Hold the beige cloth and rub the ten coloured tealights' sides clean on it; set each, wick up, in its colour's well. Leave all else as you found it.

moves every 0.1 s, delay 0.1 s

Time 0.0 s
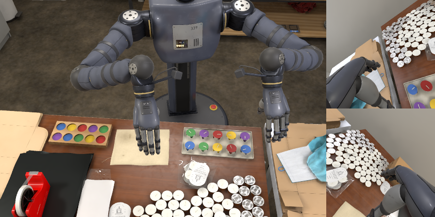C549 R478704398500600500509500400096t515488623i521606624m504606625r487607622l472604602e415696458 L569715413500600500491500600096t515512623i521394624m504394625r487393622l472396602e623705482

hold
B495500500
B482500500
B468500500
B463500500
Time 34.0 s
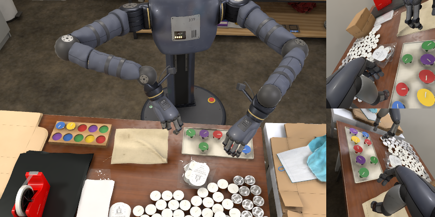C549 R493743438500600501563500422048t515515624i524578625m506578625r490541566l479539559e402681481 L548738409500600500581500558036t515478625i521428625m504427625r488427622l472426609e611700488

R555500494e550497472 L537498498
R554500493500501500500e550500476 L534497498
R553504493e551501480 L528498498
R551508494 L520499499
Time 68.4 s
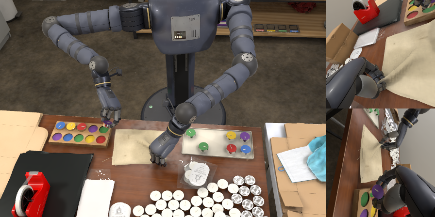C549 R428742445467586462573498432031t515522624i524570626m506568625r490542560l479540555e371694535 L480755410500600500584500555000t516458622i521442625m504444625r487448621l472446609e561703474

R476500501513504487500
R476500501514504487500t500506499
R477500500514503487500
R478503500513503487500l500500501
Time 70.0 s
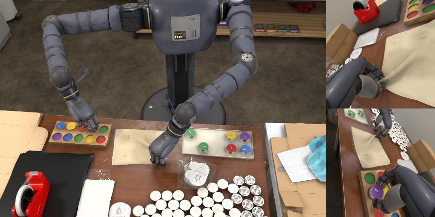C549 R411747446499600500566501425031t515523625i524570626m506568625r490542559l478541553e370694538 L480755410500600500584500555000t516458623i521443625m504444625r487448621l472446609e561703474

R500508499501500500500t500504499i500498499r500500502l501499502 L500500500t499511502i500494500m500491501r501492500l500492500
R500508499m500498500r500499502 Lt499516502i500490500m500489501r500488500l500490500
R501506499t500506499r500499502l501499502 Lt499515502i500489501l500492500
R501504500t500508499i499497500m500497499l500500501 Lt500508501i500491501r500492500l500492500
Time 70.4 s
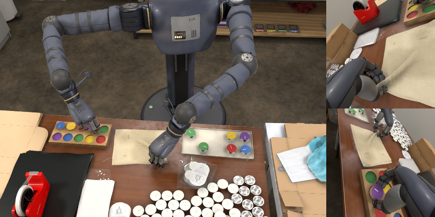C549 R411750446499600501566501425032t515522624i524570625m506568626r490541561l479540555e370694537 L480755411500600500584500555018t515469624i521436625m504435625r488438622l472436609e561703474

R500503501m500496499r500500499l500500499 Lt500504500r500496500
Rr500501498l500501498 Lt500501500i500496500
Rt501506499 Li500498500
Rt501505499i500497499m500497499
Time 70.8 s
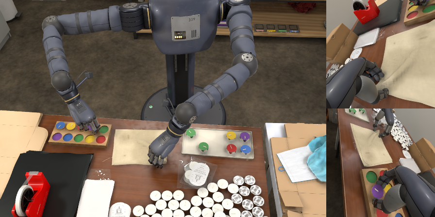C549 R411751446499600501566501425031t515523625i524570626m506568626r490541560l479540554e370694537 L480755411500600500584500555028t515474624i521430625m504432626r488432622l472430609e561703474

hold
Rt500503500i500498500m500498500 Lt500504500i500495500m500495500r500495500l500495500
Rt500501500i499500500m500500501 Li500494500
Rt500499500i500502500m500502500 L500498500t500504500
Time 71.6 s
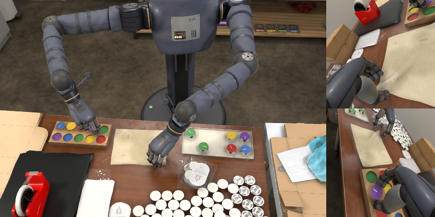C549 R411749446499600501566501425039t515519625i524574626m506572626r490542560l479541554e370694537 L480752411500600500584500555037t515479624i521425625m504427626r488427622l472425609e561702474

R530481497i500504500r500500502 L516479500
R544487495t500499500m500501500r500500502l501499503 L526479500
R552494494500501500500r500500502 L535484500
R555499494i500499500l500500502e507489470 L540492501e537495502
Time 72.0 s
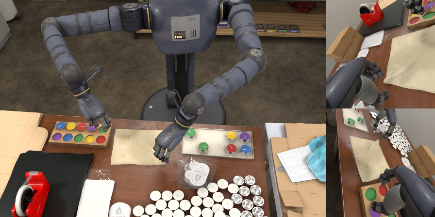C549 R425743444499600501565501424049t515515625i524579626m506579626r490541562l479539557e371692532 L488744411500600500584500555036t515479624i521427625m504427626r488427622l472425609e568699474

R555500494r500500502e509485465 L541496501e536497504
R555499494e512484462 L541499500e534500506
R555501495500501499500r500500502l500500501e516487459 L541501500
R555500494r500499501e519488458 L542501500
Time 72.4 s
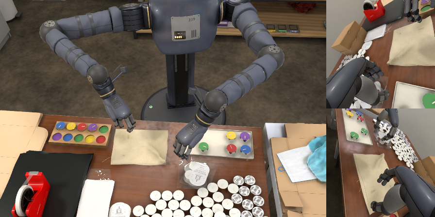C549 R449743442499600501564501423048t515515625i524578626m506578626r490541564l478539559e375687517 L506743411500600500584500555036t515479624i521427625m504427626r488427622l472425609e584698476

R555500495e525486456 L542501501
R555501495500501500500r500499501 L541501501
R555500494 L541501500
R555500494499501499500 L541501500
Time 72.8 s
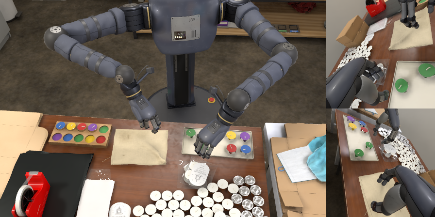C549 R473743440499600501563501423048t515515625i524578626m506578626r490540566l478539559e386681498 L524743412500600500584500555036t515479624i521427625m504427626r488427622l472425609e598699481

R554500494 L540501501
R554501494499501499500e543494463 L536500501
R553504495e546495466 L528501500
R546510496500501500500 L518501500
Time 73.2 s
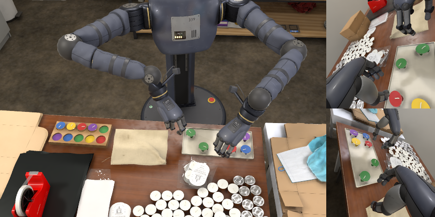C549 R497743438500600500562500422048t515515625i524578626m506578626r491540566l478539559e403678481 L541743412500600500584500555036t515479624i521427625m504427626r488427622l472425609e608701486

R531518497 L508500500
R516517498
R506509499
R501502500
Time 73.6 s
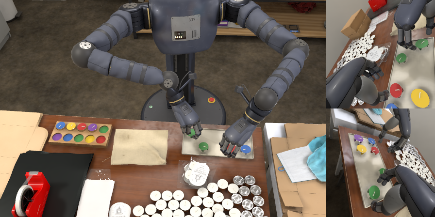C549 R509750437499600500562501421048t515515625i524578626m506578626r491540566l478539559e417681472 L544743412500600500584500555036t515479624i521427625m504427626r488427622l472425609e611701488

hold
hold
hold
R500507500t500506500i500494500m500494500 Lt500495500i500504500m500505500r500505500l500505500
R500513500
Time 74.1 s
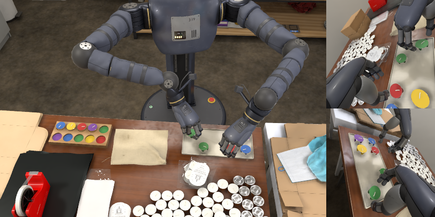C549 R509750437500600500562500421048t515515625i524578626m506578626r491540566l478539559e417681472 L544743412500600500584500555036t515479624i521427625m504427626r488427622l472425609e611701488

R500511500i500494500m500494500 Li500505500
Rt500505500i500495500m500495500 Lt500496499i500502499m500501499
Rt500503499i500498499m500498499 Lt500499500i500501500m500501500
Rt501510498i500495499m500496498r500500498l501501499
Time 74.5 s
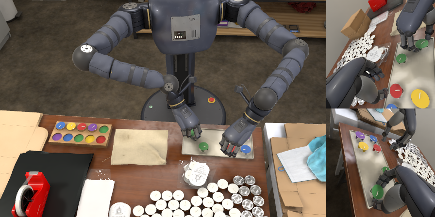C549 R509754437500600500562500421034t515521625i524571626m506570626r491540566l478539559e417684472 L544743412500600500584500555025t515473624i521433625m504432625r488432622l472430609e611701488

Rt501515496i499493498m500494497r500500497l501501497
Rt501517496i499491498m500493498 L499500500t500501500
Ri499490498m500493498r500500497l501500497 L491500500
Rt502515497r500500497 L482500500
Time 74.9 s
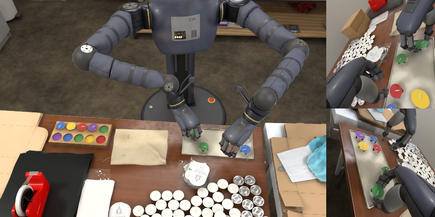C549 R509754437500600500562500421030t515524624i524570625m507569624r491540563l479540557e417684472 L543743412500600500584500555026t515473624i521432625m504433626r488432622l472430609e611701488

R499494500498500501500t502510498i499493499m500496499l500500498 L472500500e485494490
R498488500496500503500t502509498r499500497l500500498 L465500500e480495488
R494482499493498507500i499494499l500500498 L462499500e476498487
R489480498490496511500t501508499m499497500r500501497l500501498 L461499499e475497488
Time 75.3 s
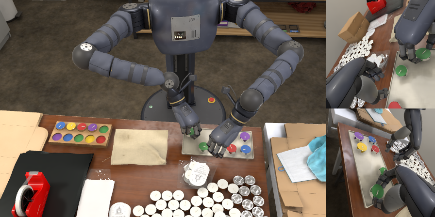C549 R508750436496600496562499422031t515524624i524570625m507569624r490540560l479540554e417682472 L531743412500600500584500555026t515474624i521432625m504433626r488432622l472430609e604699484

R482484496488496513500l500501498 L461500499
R477491495487496514500t501508499i499495499r500501498e496485505 L461500499
R471496492487496514500t501507499m500498499r499501499l500501499e493489506 L460500500
R468499491487496514500t500506499i499496499e487493508 L460499500
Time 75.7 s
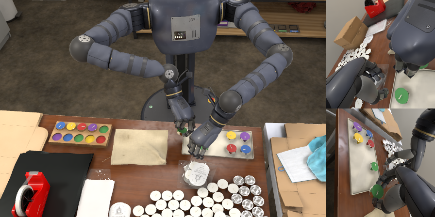C549 R499744433479595477567497426031t515523624i524570625m506568625r490541557l479541552e417675473 L514743411500600500584500555026t515474624i521432625m504433626r488432622l472430609e593698479

R466502491487496513500t500505499m501499499r500502500e485498509 L461500500
R466502491487496513500l500500501e485499509 L461500499
R465502490487496514500m500499500r500501501e485501509 L461501499
R466503490487496514500t501506499e485503509 L461504499
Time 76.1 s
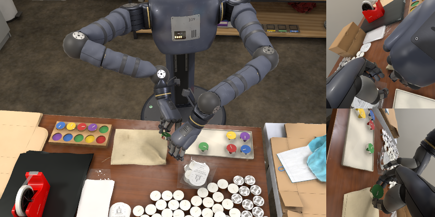C549 R484744428463583457572496431032t515523624i524570625m507569625r490543557l478541552e411673477 L496743410500600501584500555026t515474624i521432625m504433626r488432622l472430609e579697475

R469504492487496514500t501507498e488505507 L463510499
R472505493487496513500m500498499r500500499l501500499e486512507 L467516500
R477506494488496513500t501507499e485520506 L478520500
R481505495489496512500t501508499i499494499m500497499e489522505 L488522500
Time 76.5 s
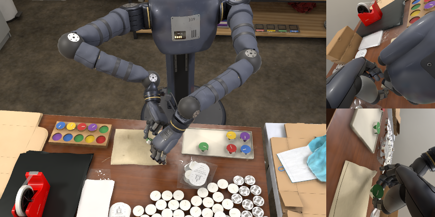C549 R470746424452564440577498436031t515523624i524570625m506569625r490543558l478541552e405676480 L481749410500600501584500555026t515474624i521432625m504433626r488432622l472430609e564699474

R489505497492497508500t501510498i499493499m500496499e493517503 L495518500
R497506499495499505500t501511498r500501499l500501499e496515500 L499512500
R500508500e500511498 L500506501
R500510500t501510498e501508498
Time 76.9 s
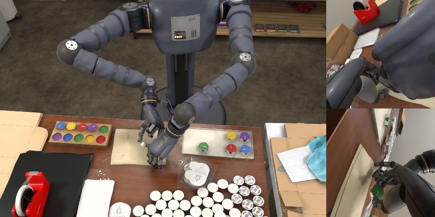C549 R466748422448551432579500439031t515523624i524570626m506568625r490543557l478542551e401684482 L479755410500600500584500555026t515474624i521432625m504433625r488432622l472430609e560703474

R500511500t501508498m500497499e503504497
R501512500t501508499i499494499e502504497 Lm500499500
R501508500t500507499
Rm500498500 Li500501500
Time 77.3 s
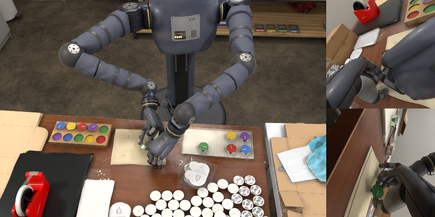C549 R466752422447551432579500439031t515523624i523570626m506568625r490543556l478542551e402687481 L479755410500600500584500555026t515474624i521432625m504433625r488432622l472430609e560703474

Ri500495499l500499501
Rt502507499i500496499r500499501
R497500503t502506499 Lt500497500i500504500m500504500r500504500l500505500
R483501515m500499499r500499501l501500501e479506517 Lt500496500m500505500r500505500
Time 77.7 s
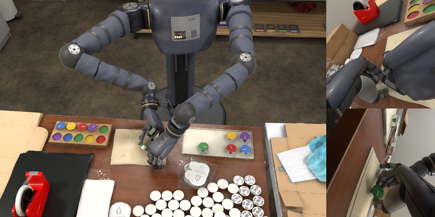C549 R466752422447551432579500439031t514523624i524570626m506568625r490543557l478541552e402688480 L479755410500600500584500555026t515474624i521433625m504433625r488432622l472430609e560703474

R468501528t502505499r500500501l501500501e461513535 L500501500t500496500i500505500m500505500r500505500l501506500
R459501534t501506499m500498499e455515547 Lt500496500i500505500m500505500r500505500l501506500
R458501535t501509499i499495499m500497500e456513556 Lt500496500i500505500m500505500r500505500l500506500
R459500534500500500500t502512498i499493499m500495499r499500499e459510563 Lt500496500i500505500m500505500r500505500l500506500
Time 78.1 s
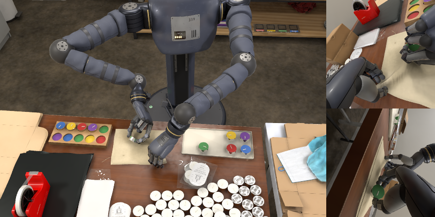C549 R452753434448551432579500439032t515523624i524570625m506569625r490542558l479541553e389692493 L479755410500600500584500555015t515469624i521439625m504439625r488439622l473438609e560703474

R465499528l500500499e470510559 Lt500496500i500505500m500505500r500505500l500506500
R494497504t502510498r500501498e494504512 Lt500496500i500505500m500505500r500505500l500506500
R526496478t501508499i499495499m500496499e519498461 Lt500496500i500505500m500505500r500505500l500506500
R543497463t500506499i499496499m500498499 Lt500495500i500506500m500505500r500505500l500506500
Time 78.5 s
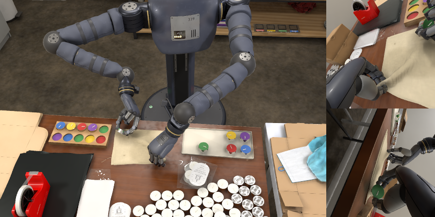C549 R444752440448552432579499439031t515523624i524569626m506568625r490543557l478541552e378696511 L479755410500600500584500555005t515465624i521444626m504445625r488445622l472446610e560703474

R546500462t500505499i499497499r500500501 Lt500495500i500506500m500505500r500505500
R545503465t500504499m500499499r500499502l500500502 Lt500494500i500506499m500506500r500506500
R538504471r500499503l501499502 Lt500493499i500506498
R508503495t500507499i500496499m500498500l501499502e506500493 L501502500t500493498m500502499
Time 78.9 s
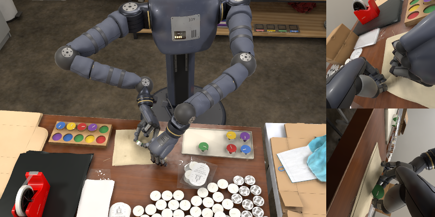C549 R464752425447552432579500439032t515522624i523570625m506569625r490542558l478541553e394696487 L479755410500600500584500555000t515464626i521448626m504450626r487452622l472451610e560703474

R474501521t501511498i500495499m500496499e475497525 L502502500t501485496i499509497m501504498
R455500535t501513498i500494499m500495499r500500498l500501499e460498545 Lt502479493i498512496m501505497
R453501537l500501498e458498554 L501502500t502477492i498514495m501507497
R456501536t501511498
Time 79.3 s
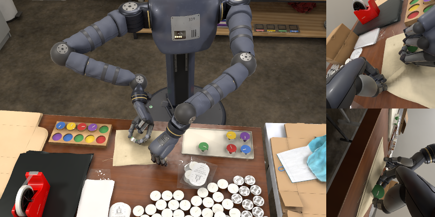C549 R453753433448552432579500439031t514524624i524570626m506569625r490542558l479541553e389696494 L479755410500600500584500555000t515463626i521449626m504450626r488453622l472451610e560703474

R463500530t501509498m500496499r499501498l500501498 L502502500
R493497506t501507498i499496499m500497499l500500499 L502502500
R526495478t501505499r500500501l500500501
R544497463t501505499i499497499r500499502
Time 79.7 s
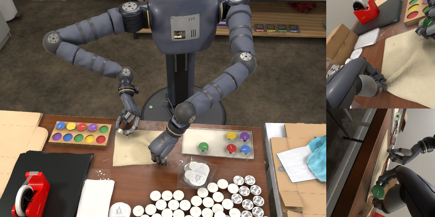C549 R444752440448552432579499439031t514523624i524570626m506569625r490543556l478542551e377696512 L480755410500600500584500555000t515463626i521448626m504450626r488453622l472451610e560703474

R546501462t501508499i499496499r500499502l501499502e540497441
R544503465t501510498i499495499m500496499
R538504470t501511498i499494499r500501499l500500499
R508503495r500501498
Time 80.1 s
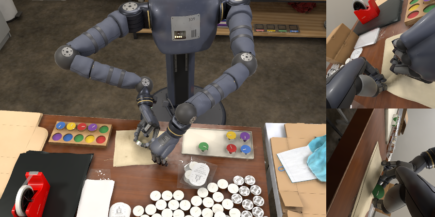C549 R464752425447552432579500439031t515523624i524570625m506569625r490542558l479540553e394695487 L480755410500600500584500555000t515463626i521448626m504450626r488453622l472451610e561703474

R474501521m500495499
R455500535t501510498l500501499
R453501537e459496553
R456501535502500498500t501508499i499495499m500496499
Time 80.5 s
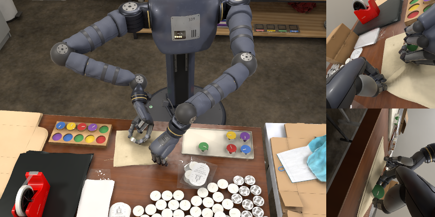C549 R453753433448552432579500439031t514523624i524570625m506569625r490543557l478542551e388696494 L480755410500600500584500555000t515463626i521448626m504450626r488453622l472451610e561703474

R459498532505500496500l501500500
R471486520510502492500t501507499m500497499
R486474506513503489500i500496499r500500501l501499501
R493473498514503487500t501506499
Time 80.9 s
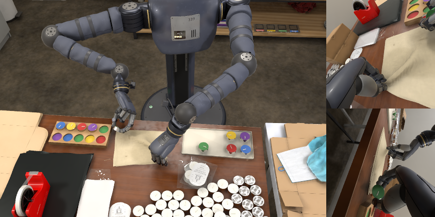C549 R438749444452563439578499438031t514523625i524569625m506569625r490543557l478542551e374694520 L480755410500600500584500555000t515463626i521448626m504450626r488453622l472451610e561703474

R490480498514503487500i500497499m501498499r500499502l500499502
R487489499513504486500t501505499r500499502
R486496499514504486500r500499502l500500502
R485499498514503486500t500507499i499496500
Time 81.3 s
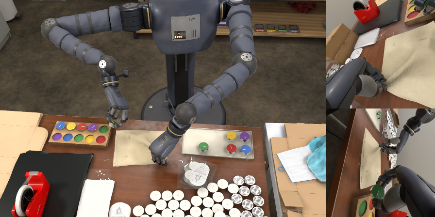C549 R434743444463582456575497433032t515523625i524570625m506569625r490542559l478541553e372692530 L480755410500600500584500555000t515463626i521448626m504450626r488453622l472451610e561703474

R486499498514503486500t500510498i499495499m500496499r500500499l501500500
R485499499514504486500t500511498i499494499r500501498l501500498
R485499499514504487500t501510498i499495499l500501498
R486500499514503487500t501509498r500501498
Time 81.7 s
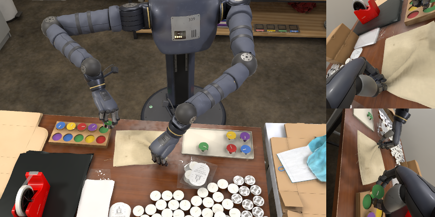C549 R428743444480595476571497429031t514523624i524569625m507569625r490542558l479541553e371693534 L480755410500600500584500555000t515463626i521448626m504450626r488453622l472451610e561703474

R486502499514503486500t501508498
R487505499514504486500t501507499i499496499m500497499
R489507499513503487500r500500501l501499500
R494508499508502492500t501508499i499495499m500496499
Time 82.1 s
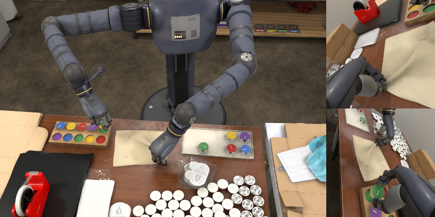C549 R423744445499600497567499425031t515523624i524569625m507569625r490543557l478542552e371693534 L480755410500600500584500555000t515463626i521448626m504450626r488453622l472451610e561703474

R498508499504501497500t501509498r499500500
hold
R501502500m500497499r500500499
hold
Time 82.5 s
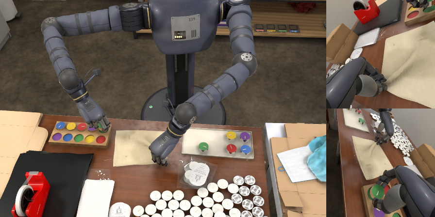C549 R422746445504600503566500425031t515523624i524570625m507569625r490542557l479541552e371693532 L480755410500600500584500555000t515463626i521448626m504450626r488453622l472451610e561703474

hold
hold
R500504499503500497500m500496499l500501500 Lt502481493i499511496m500504497r500498500l500499500
R499507498505500495500l500501499 L501501500t501493496i500501498m500495498r499490501l499495500
R499508498504500496500r500501499 Lt500506498i500488500m500490498r500485500l499484501
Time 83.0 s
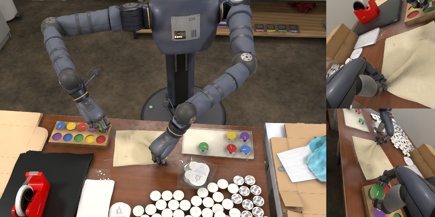C549 R422747445505600504566500425031t515523624i524570625m506569625r490542557l479541552e371693532 L480755410500600500584500555000t515463626i521448626m504450626r488453622l472450610e561703474

R500506499 Lt500511499i500485500m500485500r500485500l500482500
R500505500 Lt500514500i500484499m500486500r501491499
R500504500 Lt500508500i500487499m500491500r500492500
Li500491499m500497500r500495500l501497499
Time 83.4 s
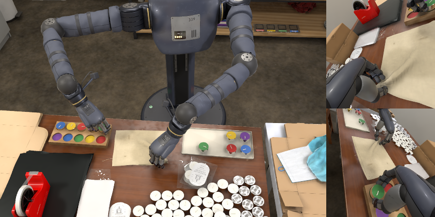C549 R422750444509599508566500425031t515523624i524570625m506569625r490543556l478542551e371692530 L480755410500600500584500555021t515471624i521436625m504436625r487437622l472433610e561703474

hold
Lt500497500i500495500m500499500r500501500l500501500
Lt500491499i500502500m500501500
Rt501507499i499496499m500497499 Lt501489498i500504500
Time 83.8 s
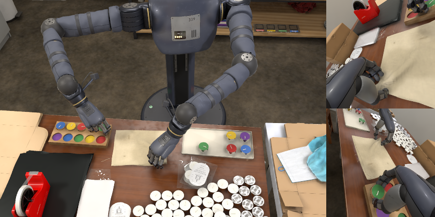C549 R422751444509599508566500425031t515523624i524570625m506569625r490543556l478542551e371692530 L480755410500600500584500555029t515474624i521427624m504432625r487432622l473431609e561703474

Rt500502500i500499500m500499500 Lt500495499m499500500r500499500l500499500
Rt500499500i500501500m500501500 L500498500t500506501i500500501m500497500r500496500l500495500
Rt500498500i500502500m500502500 L500495500t499513502i500498501m500495501r500494500l500493500
R501498500t500497500i500504500m500504500 L500490500r500495500
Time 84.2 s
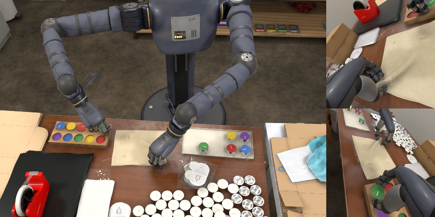C549 R422751444509599508566500425033t515522624i524570626m506569625r490543556l478542551e371692530 L480755410500600500584500555021t516467623i521430625m504432625r487432622l472430609e561703474

R503490500t500496500i500504500m500505500 L504482500i500499500m500497500
R508481500t500495500i500507500m500507500r500498503l500498504 L510476499t500503500
R525480498499501501500i500505500r500499503l500499503 L524475499
R542486495r500498506l501498506 L537477498
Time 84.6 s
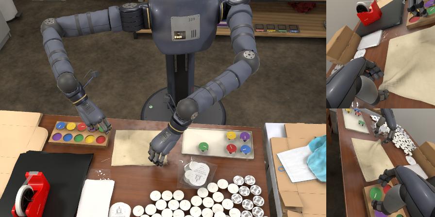C549 R424746444509599508566500425042t515518624i524575626m506575625r490543557l478541552e371692530 L482748410500600500584500555035t515478624i521428625m504428625r487428622l472425609e563700474

R553492493499500501500r500499505e508489471 L546485497
R556498493499500501500m500501500r500500504l501499504e511486465 L549492497
R556500493499501501500r500500502l500500502 L550495498
R556500494r500500502l500500502 L550497498e536500507
